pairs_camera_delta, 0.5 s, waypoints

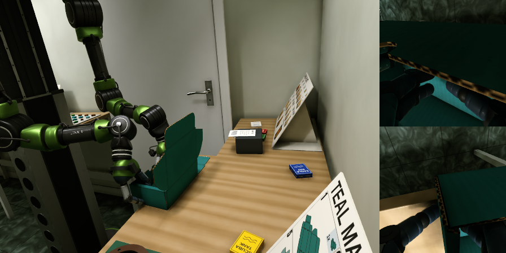R -151 233 731, 41 87 28, 43 -45 78, 4, tips 0 -10 144, 12 10 145, -12 10 145. L -77 194 810, 7 95 -32, 60 21 77, 14, tips 0 13 143, 12 -18 147, -12 -18 147. Base. Camera 1247, -13 -94 -31

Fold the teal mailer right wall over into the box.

R: position x=-1 y=-3 z=-1 rotation rx=-2.8 ry=+2.1 rz=-5.3 grip=-4 thumb thumb_x=+0 thumb_y=+18 thumb_z=-10 index index_x=+0 index_y=-12 index_z=-4 middle middle_x=+0 middle_y=-18 middle_z=-10 | L: position x=-1 y=+12 z=+2 rotation rx=+0.2 ry=-0.2 rz=+0.6 grip=+30 thumb thumb_x=+0 thumb_y=+30 thumb_z=+7 index index_x=+0 index_y=+0 index_z=+0 middle middle_x=+0 middle_y=+0 middle_z=+0 | base forward=+0 left=-1 turn_left=+0.0
